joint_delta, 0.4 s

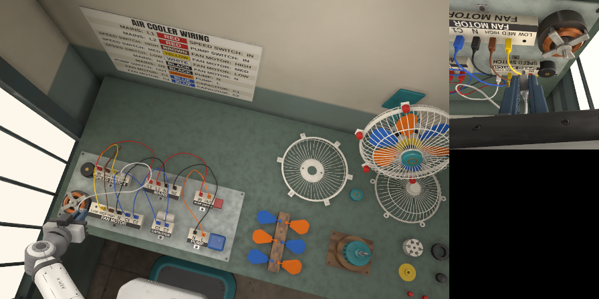R joints -64 -1 121 -42 49 80, 351 347 144, 58 5 -81, -15 99 -4, 11. Torso joints 353. Base. Camera 362 -116 1255, 26 6 -96, 24 -97 0

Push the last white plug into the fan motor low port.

R504558512512476617489 B500500500
